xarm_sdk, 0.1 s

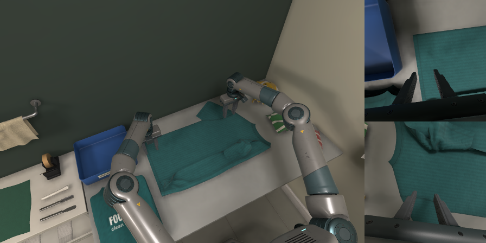R 792 -310 98, 0 0 -100, 0 100 0, 50. L 761 193 97, 0 0 -100, 0 -100 0, 50. Base. Camera 134 257 1119, 56 -23 -79, -42 -91 -4
right.set_servo_cartesian([791.5, -310.4, 98.3, -179.7, -0.2, -179.9])
right.set_gripper_position(330)
left.set_servo_cartesian([761.5, 193.2, 97.4, -179.8, 0.2, -0.1])
left.set_gripper_position(332)
base.move(0.0, 0.0, 0.0)

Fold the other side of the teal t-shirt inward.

right.set_servo_cartesian([790.7, -309.4, 99.3, -179.8, -0.2, -179.9])
left.set_servo_cartesian([760.8, 194.2, 97.8, -179.8, 0.2, -0.1])
base.move(15.1, -6.9, 0.0)
